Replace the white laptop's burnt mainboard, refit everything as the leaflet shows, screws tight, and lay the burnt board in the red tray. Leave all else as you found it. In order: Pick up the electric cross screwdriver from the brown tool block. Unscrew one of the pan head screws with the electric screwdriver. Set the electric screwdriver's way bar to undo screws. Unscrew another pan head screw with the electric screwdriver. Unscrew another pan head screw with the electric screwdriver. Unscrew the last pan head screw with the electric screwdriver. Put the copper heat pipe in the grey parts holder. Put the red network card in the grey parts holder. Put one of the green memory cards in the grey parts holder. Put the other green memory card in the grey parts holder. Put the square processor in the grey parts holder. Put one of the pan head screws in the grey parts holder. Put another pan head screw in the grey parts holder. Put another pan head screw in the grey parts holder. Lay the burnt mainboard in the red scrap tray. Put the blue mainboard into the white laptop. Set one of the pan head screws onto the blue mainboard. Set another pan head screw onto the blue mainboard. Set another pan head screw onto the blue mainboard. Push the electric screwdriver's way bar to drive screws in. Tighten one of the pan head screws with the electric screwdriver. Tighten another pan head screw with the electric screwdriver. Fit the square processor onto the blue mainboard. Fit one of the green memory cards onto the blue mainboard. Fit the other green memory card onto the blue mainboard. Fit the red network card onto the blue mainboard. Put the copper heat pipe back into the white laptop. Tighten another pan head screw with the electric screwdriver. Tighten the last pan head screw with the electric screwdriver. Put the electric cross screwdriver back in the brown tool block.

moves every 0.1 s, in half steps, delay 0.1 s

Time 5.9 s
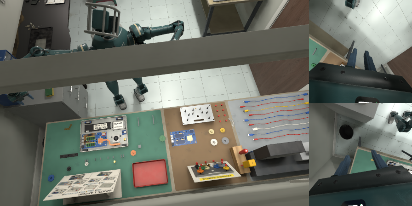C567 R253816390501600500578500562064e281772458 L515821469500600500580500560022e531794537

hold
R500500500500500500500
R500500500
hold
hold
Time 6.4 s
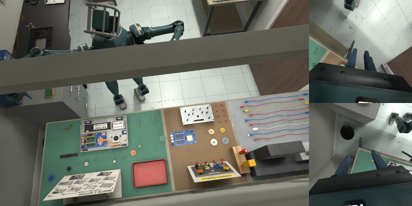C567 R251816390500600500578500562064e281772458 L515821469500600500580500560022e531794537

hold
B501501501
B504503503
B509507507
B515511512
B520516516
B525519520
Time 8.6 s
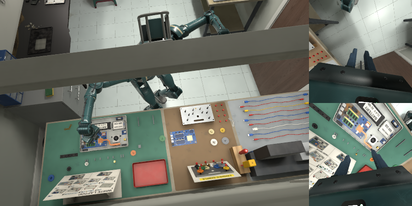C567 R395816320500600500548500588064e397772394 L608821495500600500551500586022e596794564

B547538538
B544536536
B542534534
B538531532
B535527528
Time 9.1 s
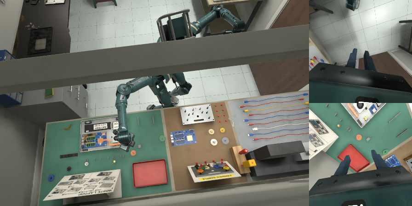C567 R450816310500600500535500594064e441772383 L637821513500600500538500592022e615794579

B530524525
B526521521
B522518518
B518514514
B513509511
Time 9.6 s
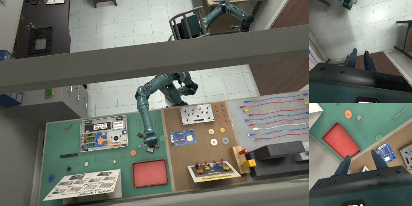C567 R485816307500600500527500596064e470772380 L653821526500600500530500595022e626794590

B507505506
B505502504
B511502507
B525503516
B540505526
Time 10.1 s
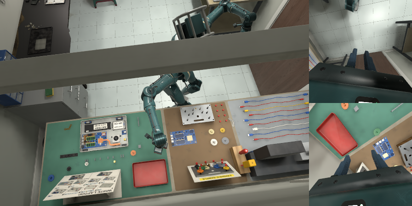C567 R495816306501600500524500597064e479772379 L658820529501600500528500596022e629794593

B552507533
B559508537
B558508536
B552507533
B540505526
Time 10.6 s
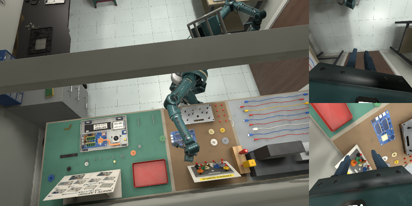C567 R542816295500600500513500599064e517772365 L678821535500600500516500599022e642794595

B526503517
B512501508
B511499508
B522498516
B539498527
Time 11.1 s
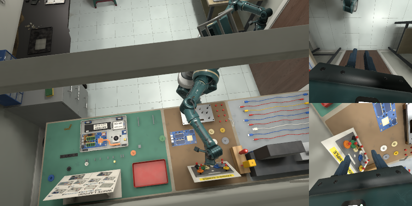C567 R566816291500600500507500600064e537772359 L687820539500600500510500599022e648794596

B552498534
B559498538
B558498538
B551498534
B538498526
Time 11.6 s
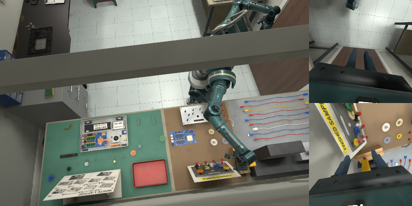C567 R613816283500600500495500600064e576772348 L704821544500600500499500600022e658794597

B522499516
hold
hold
hold
hold
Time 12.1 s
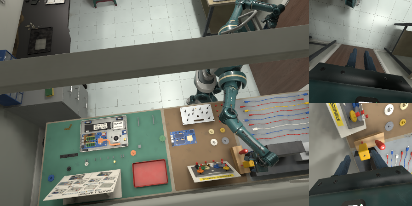C567 R634816282500600500490500600064e593772345 L711821547500600500493500600022e662794597

hold
hold
hold
R515510506500496500500
R531524512500494500500
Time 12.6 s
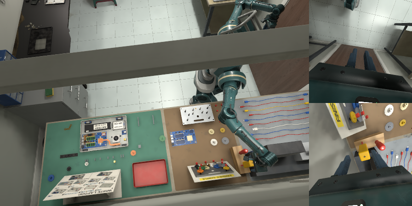C567 R634816282500600500490500600064e593772345 L711821547500600500493500600022e662794597

R542544517500492500500
R544562518500492500500
R531576512500494500500
R513580506
R502574501
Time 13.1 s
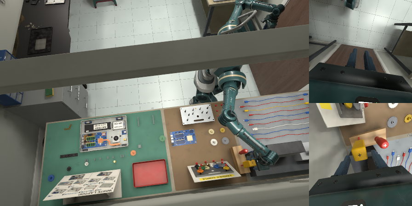C567 R642830285500600500484500599064e594776343 L711821547500600500493500600022e662794597

R499562502
R500542500
R500526500
R500512500
hold
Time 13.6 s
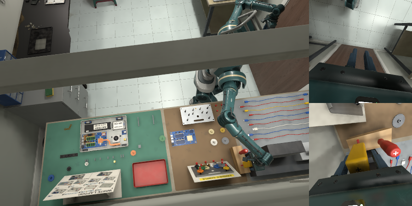C567 R642843286500600500484500599064e593779342 L711821547500600500493500600022e662794597

hold
R500498500500498500460
R500498500500498500460
R500500500500500500460
R500500500500500500460
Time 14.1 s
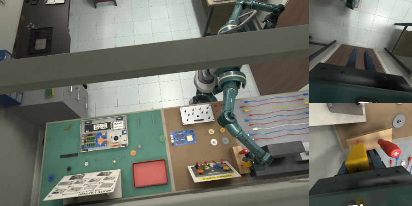C567 R642843286500600500483500599047e593779342 L711821547500600500493500600022e662794597

R500500500500500500460
R499500502501500498490
R499498502501500498490
R502492501500500500490
R502480501
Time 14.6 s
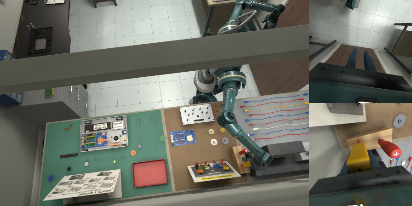C567 R642843285500600499484501599042e593779342 L711821547500600500493500600022e662794597

R500458500
R498438499
R498424499
R498420499
R500436500e508482503
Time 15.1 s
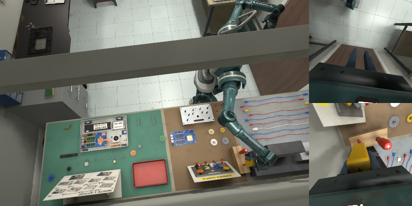C567 R642829286500600500484500599042e593777343 L711820547500600500493500600022e662794597

R500456500
R500478500
R500490500
hold
hold
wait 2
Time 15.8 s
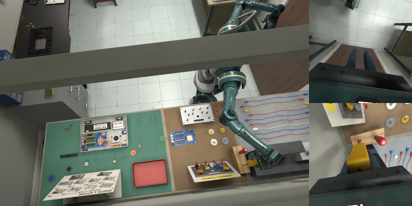C567 R643822286500600500483500599042e594774343 L711821547500600500493500600022e662794597

hold
R498478506496502499500
R496452512488502499500
R492420519478502497500
R492400526472502495500
R491392530472504495500e458450547
R493400534475504495500e463454547
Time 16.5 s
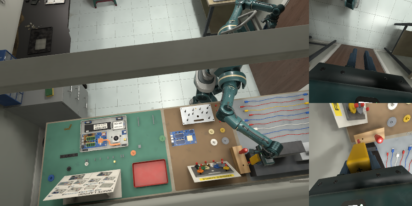C567 R641808289502599486485514598042e588767349 L711821547500600501493499600022e662794597

R496424555478506492500
R499454579485506490500
R502476599491506489500e441514537
R504488607494506488500e448536520
R512494610495508487500e456542511
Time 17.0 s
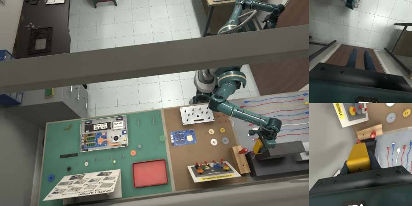C567 R641791306508595468492532594042e575761361 L711821547500600500493500600022e662794597

R522496610497508486500e469528510
R541502606502506482500e491532489
R557504600505506479500e506526477
R566506599507506476500e515512479
R566506599507504476500e516496487
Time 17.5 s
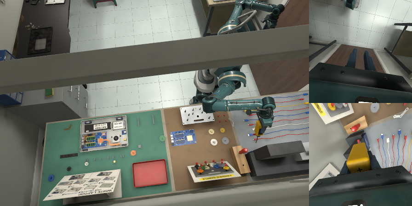C567 R648791333519592465503535594042e569770361 L711821547500600500493500600022e662794597

R567504600507504476500e524486487
R568504598509504477500e530480484
R571502595514504476500e540474484
R573500594519506476500e546468486
R577498597520506478500e554460489
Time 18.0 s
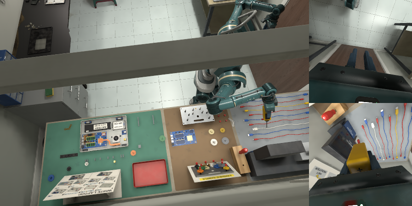C567 R665792357536588469514527595042e575766357 L711821547500600501493499600022e662793597

R577498597522506479500e557454495
R578496595523504477500e555448504
R572496589522504479500
R561496574518504481500
R545496555515504486500e540472506
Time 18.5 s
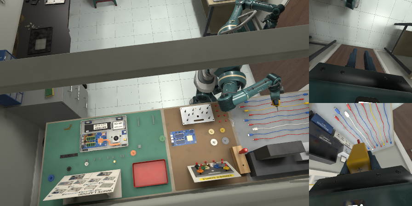C567 R684792381550584482523507597042e589753358 L711820547500600501493499600022e662793597

R524496529e525492495
Re512502494
R502498501
hold
B499500500
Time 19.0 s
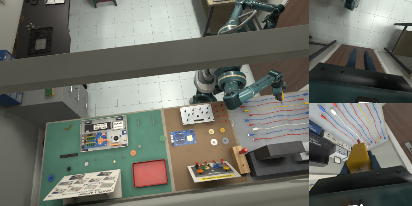C567 R690792389555582486525500597042e595749358 L711821547500600500493500600022e662793597

B493502500
R500498500 B482505501
B469508501
B457510502
B447513502
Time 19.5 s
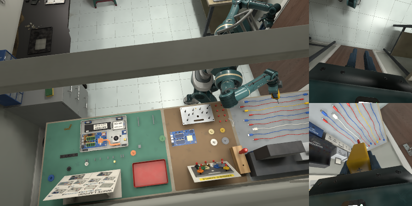C567 R683792392555582486525500597042e589749361 L703821550500600500493499600022e656793600

B440515503
B437516503
B436516503
B437516502
B442515502
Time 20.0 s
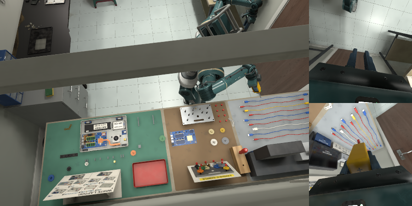C567 R653792404555582487524500597042e561749371 L671821562500600500492500600022e625793611

B450513502
B458510502
B471507501
B483504501
B494501500
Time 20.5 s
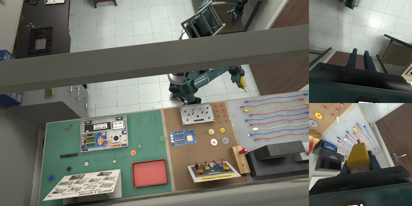C567 R631792412556582487523500597042e537749380 L648820571501600500492500600022e600793620

B495498497
B489494492
B479491487
B471488483
B465486479
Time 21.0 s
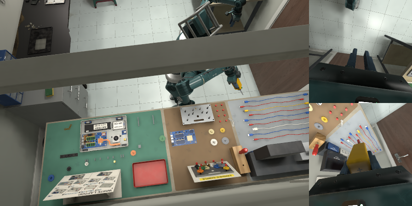C567 R623792408555582486526500597042e529749379 L645821566500600500494500600022e597793617

B459484476
B453481472
B448479469
B444477466
B440476463
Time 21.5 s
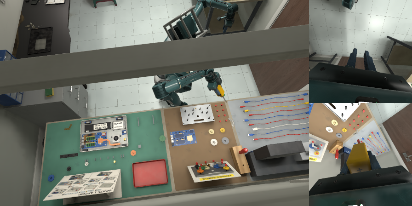C567 R590792395553582480535500594042e496749375 L627821550500600500504500600022e585793606

B436475461
B433474459
B430473458
B430473458
B430473458
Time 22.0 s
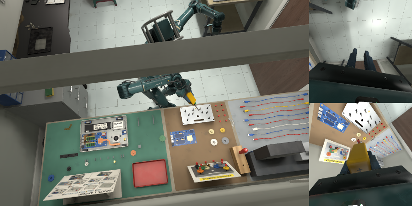C567 R540792381550582473548499588042e445749375 L599821529500600501518499598022e566793592

B430472458
B432473458
B434474460
B437475462
B440476464
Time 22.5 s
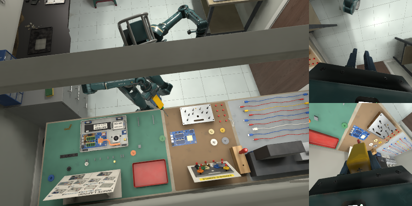C567 R487792375546582466561499580042e392749383 L567821513500600501533499594022e544793579

B445478466
B450480469
B456482473
B463484477
B469487481
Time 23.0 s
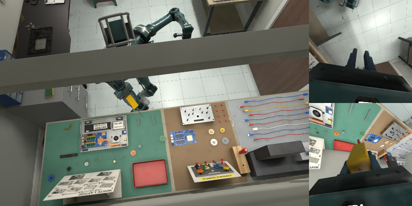C567 R446792375541582461569499572042e351749395 L541820503500600500543499590022e525793571

B476490485
B482493490
B490495494
B497498496
B501497493
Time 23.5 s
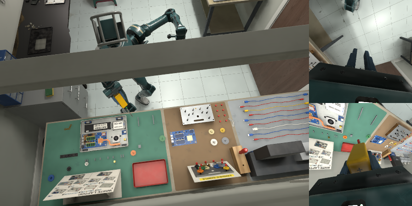C567 R431792377540582459572499569042e334749401 L531820501501600500547500588022e517793569

B504493485
B505488474
B507483464
B508479455
B510475448
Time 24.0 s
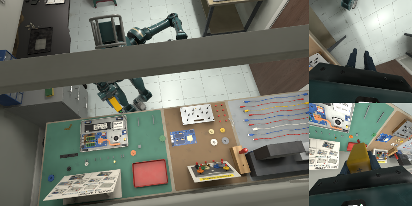C567 R421792369536582456578500563042e327749402 L531821484500600500554500584022e521793557

B512471440
B513468433
B514466428
B514464423
B515462418
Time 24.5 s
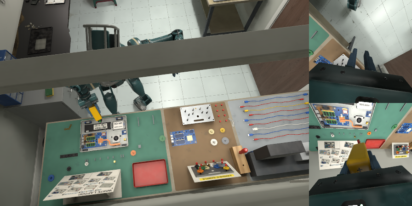C567 R387792353525582449590500543042e305749406 L521821440500600500572500569022e528793515

B515460416
B515460415
B515459414
B515460415
B515462419
